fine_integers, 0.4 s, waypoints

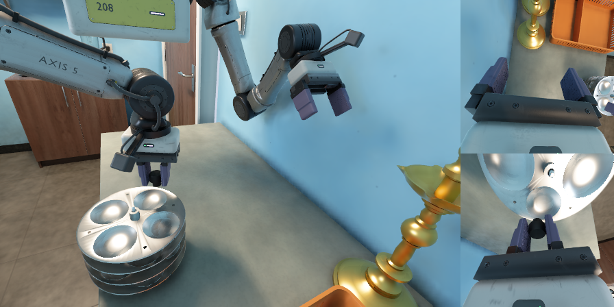R 401 -26 176, 0 0 -100, -39 -92 0, 28. L 490 317 326, 72 0 -70, 0 -100 0, 94. Camera 793 -79 448, -76 44 -48, 45 89 9
40102,-2647,17578,-30762,6213,66,2762,49010,31719,32626,-28934,-14,-12193,9400

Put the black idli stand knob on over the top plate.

44135,-6914,18799,-30868,-5660,-14,0,49004,31700,32610,-28937,-19,-12184,9400
